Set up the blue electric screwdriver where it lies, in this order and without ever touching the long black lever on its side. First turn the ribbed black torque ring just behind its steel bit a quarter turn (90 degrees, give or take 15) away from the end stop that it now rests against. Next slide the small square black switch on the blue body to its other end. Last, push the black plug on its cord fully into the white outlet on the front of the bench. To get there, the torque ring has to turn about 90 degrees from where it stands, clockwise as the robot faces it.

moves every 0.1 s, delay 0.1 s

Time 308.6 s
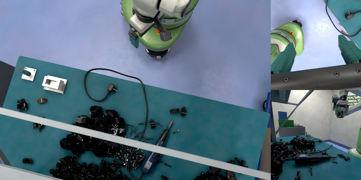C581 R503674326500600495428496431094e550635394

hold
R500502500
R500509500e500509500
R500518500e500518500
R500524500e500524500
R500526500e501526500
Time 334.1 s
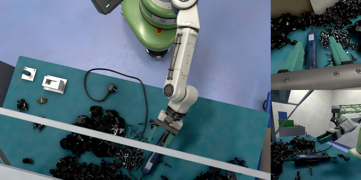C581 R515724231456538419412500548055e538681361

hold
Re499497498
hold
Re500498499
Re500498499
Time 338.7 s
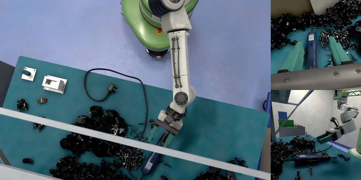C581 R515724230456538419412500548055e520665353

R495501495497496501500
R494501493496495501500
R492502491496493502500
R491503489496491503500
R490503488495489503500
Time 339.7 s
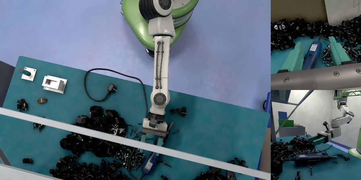C581 R507726221484520403401496516055e512676354

R476496497493483505500
R468492499493483504500e473524507
R461490503494483504500e471523506
R456487509495483505500e469523508
R457489516497483505500e468525510
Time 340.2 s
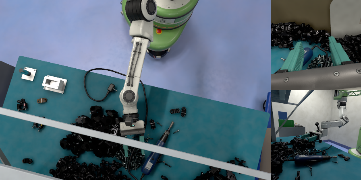C581 R491723220513509401402488486055e500689357

R461491522500483505500e468523512
R467494528502482505500e469522514
R471498535505482506500e470520515
R475502541507482506500e472519517
R480505545509483507500e473517519
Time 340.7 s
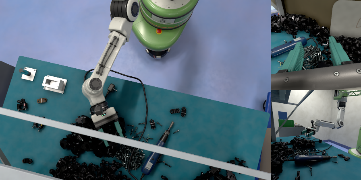C581 R471721237545517412415479453055e481703366

R483508548510484507500e475516520
R486510551512484506500e478514520
R488512552513485506500e480513519
R489512552514487506500e483511520
R491511552514489506500e485509519
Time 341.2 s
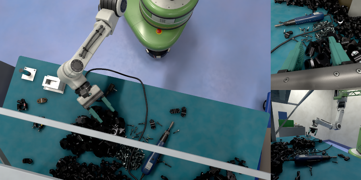C581 R464726261561539431431482429055e471709375

R492510549513490505500e487508518
R493510546512491505500e489507516
R494509541511492504500e491505514
R495507536510493503500e493504512
R495505530509495503500e494503509
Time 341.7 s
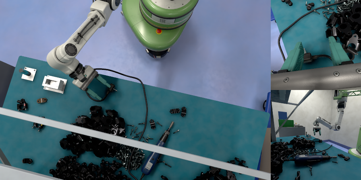C581 R460731286566558452445494417055e465713386

R496504523507496503500
R498502516505497502500
R499501510
hold
R500500501
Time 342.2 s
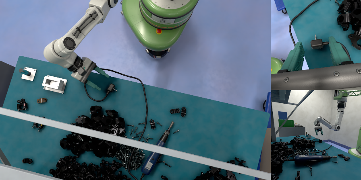C581 R459733296566564461449500414055e463715390

hold
hold
R501506500500499500500
R502513499
R504521499
R505526499
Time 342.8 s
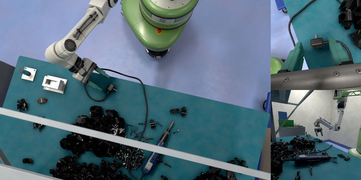C581 R459736295566564462450500413055e463715390

R506525498500499500500
R507520497
R507514496
R507510497
R506507497
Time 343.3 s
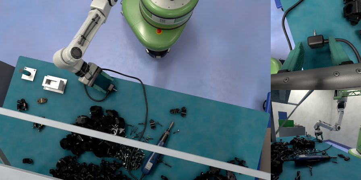C581 R463747294567564462451500413055e463715392

R504505498
R502503499
hold
hold
R500499500500500500470
hold
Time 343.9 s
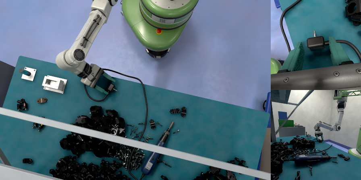C581 R464749293567564462451500413055e463715392

hold
hold
R500500500
hold
hold
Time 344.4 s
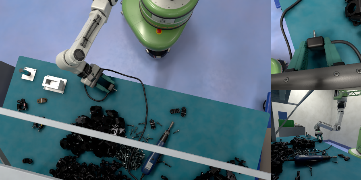C581 R464749293567564462451500413037e463715392

hold
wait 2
R501494503
R501487506
R502481513501503498500
R501479519503506496500
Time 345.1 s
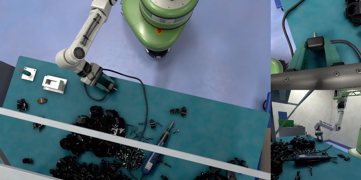C581 R464746294567564462451500413036e463716393

R500485524505510494500
R499494526507512493500
R498500527507514492500
R498502526507514492500
R498502526507514491500
